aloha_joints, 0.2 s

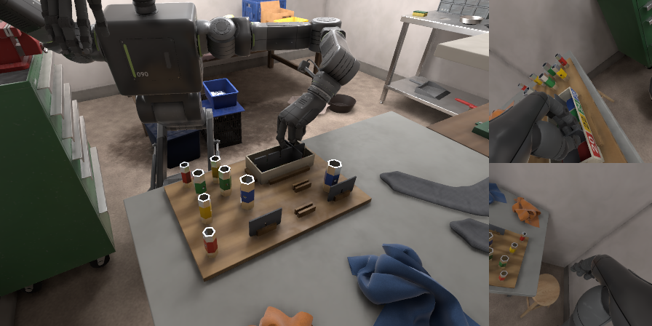R joints 143 21 -84 99 -84 97 -102, 437 -15 337, 0 0 -100, 100 0 0, 96, tips 15 -12 123, 21 106 124, 4 106 125, -13 107 122, -28 104 102. L joints 63 91 -52 105 125 -64 -58, 417 382 58, 4 -7 -100, -43 90 -9, 1, tips 15 -38 125, 24 -54 126, 6 -55 125, -10 -43 56, -22 -42 51. Torso joints 170. Camera 1013 225 467, -79 5 -61, 8 100 -2
[1.106, 1.586, -0.915, 1.837, 2.175, -1.124, -1.011, 0.01, 0.015, -0.038, 0.125, 0.024, -0.054, 0.126, 0.006, -0.055, 0.125, -0.010, -0.043, 0.056, -0.022, -0.042, 0.051, 2.496, 0.366, -1.467, 1.722, -1.457, 1.694, -1.775, 1.00, 0.015, -0.012, 0.123, 0.021, 0.106, 0.124, 0.004, 0.106, 0.125, -0.013, 0.107, 0.122, -0.028, 0.104, 0.102, 0.170]

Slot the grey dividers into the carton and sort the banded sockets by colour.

[1.106, 1.586, -0.916, 1.837, 2.176, -1.124, -1.011, 0.04, 0.015, -0.037, 0.125, 0.024, -0.057, 0.126, 0.006, -0.058, 0.125, -0.010, -0.042, 0.056, -0.021, -0.041, 0.051, 2.496, 0.366, -1.467, 1.721, -1.457, 1.694, -1.775, 1.00, 0.015, -0.012, 0.123, 0.021, 0.106, 0.124, 0.004, 0.106, 0.125, -0.013, 0.107, 0.122, -0.028, 0.104, 0.102, 0.170]
